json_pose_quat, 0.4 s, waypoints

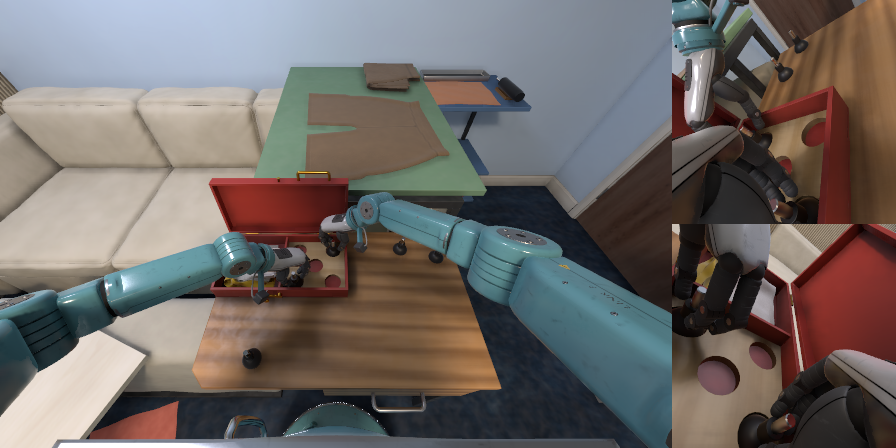R 576 5 748, 0 0 -100, 47 88 0, 23, tips 15 27 124, 22 69 126, 5 61 124. L 468 109 748, 0 0 -100, -64 77 0, 26, tips 15 -24 125, 21 -65 125, 4 -66 125. Base. Head 0 50. Camera 148 0 1351, 64 0 -76, 0 -100 0
{"right": {"position": [0.576, 0.005, 0.748], "rotation": [0.002, 0.241, 0.971, -0.001], "gripper": 0.023, "thumb": [0.015, 0.027, 0.124], "index": [0.022, 0.069, 0.126], "middle": [0.005, 0.061, 0.124]}, "left": {"position": [0.468, 0.109, 0.748], "rotation": [0.002, 0.342, -0.940, -0.002], "gripper": 0.026, "thumb": [0.015, -0.024, 0.125], "index": [0.021, -0.065, 0.125], "middle": [0.004, -0.066, 0.125]}, "base": [0.000, 0.000, 0.000], "head": [-0.001, 0.871]}

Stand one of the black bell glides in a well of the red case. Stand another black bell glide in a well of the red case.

{"right": {"position": [0.577, 0.005, 0.748], "rotation": [0.003, 0.242, 0.970, 0.000], "gripper": 0.047, "thumb": [0.015, 0.019, 0.124], "index": [0.022, 0.074, 0.125], "middle": [0.003, 0.086, 0.124]}, "left": {"gripper": 0.039, "thumb": [0.015, -0.019, 0.124], "index": [0.021, -0.074, 0.125], "middle": [0.004, -0.074, 0.125]}}
